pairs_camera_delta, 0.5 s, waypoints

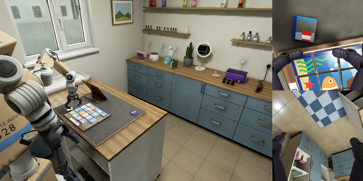R -195 210 512, 29 82 50, -20 -46 86, 126, tips 0 -74 146, 0 74 147. L -530 142 1402, -13 79 60, 77 -30 56, 53, tips 0 35 133, 0 -35 134. Base. Camera 1675, 0 -88 -47

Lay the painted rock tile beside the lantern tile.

R: position x=+0 y=+0 z=+0 rotation rx=+0.2 ry=+0.4 rz=+0.1 index index_x=+0 index_y=+0 index_z=+0 | L: position x=-50 y=-3 z=+16 rotation rx=+0.3 ry=+10.5 rz=+5.6 grip=-1 thumb thumb_x=+0 thumb_y=+0 thumb_z=+0 index index_x=+0 index_y=+0 index_z=+0 | base forward=+0 left=+0 turn_left=+0.0
